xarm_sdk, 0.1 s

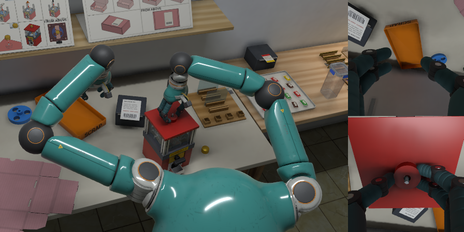R 422 155 243, 0 0 -100, -60 80 0, 26, tips 0 -22 145, 12 22 146, -12 20 146. L 431 432 295, 30 17 -94, -56 83 -3, 40, tips 0 29 145, 12 -28 146, -12 -28 146. Base. Camera -659 239 1318, 71 -6 -70, 3 -99 12
right.set_servo_cartesian([422.3, 154.7, 242.7, 179.8, -0.2, -143.4])
right.set_gripper_position(174)
right.move_thumb(0.0, -22.0, 144.8)
right.move_index(11.5, 21.7, 146.1)
right.move_middle(-11.5, 20.2, 146.0)
left.set_servo_cartesian([431.1, 432.2, 295.2, -178.3, 20.0, -145.4])
left.set_gripper_position(268)
left.move_thumb(0.0, 29.1, 145.3)
left.move_index(11.5, -27.7, 146.4)
left.move_middle(-11.5, -27.7, 146.4)
base.move(0.0, 0.0, 0.0)

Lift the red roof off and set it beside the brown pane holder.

right.set_servo_cartesian([422.2, 154.6, 242.4, 179.8, -0.3, -143.4])
right.set_gripper_position(73)
right.move_thumb(0.0, -2.9, 137.7)
right.move_index(11.5, 5.7, 141.6)
right.move_middle(-11.5, 6.2, 141.5)
left.set_gripper_position(272)
left.move_thumb(0.0, 29.5, 145.3)
left.move_index(11.5, -28.4, 146.2)
left.move_middle(-11.5, -28.4, 146.2)
